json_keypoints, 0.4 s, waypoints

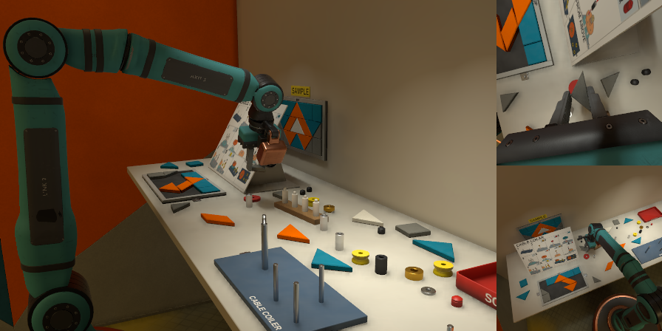R 615 -96 104, 12 31 -94, 94 -34 1, 30. Camera -246 -1051 389, 64 74 -22, 75 -66 -3
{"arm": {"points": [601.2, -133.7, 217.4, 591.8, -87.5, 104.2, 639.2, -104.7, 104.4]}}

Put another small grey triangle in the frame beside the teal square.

{"arm": {"points": [529.6, -34.4, 215.1, 500.5, 1.0, 101.9, 545.4, 8.7, 101.9]}}
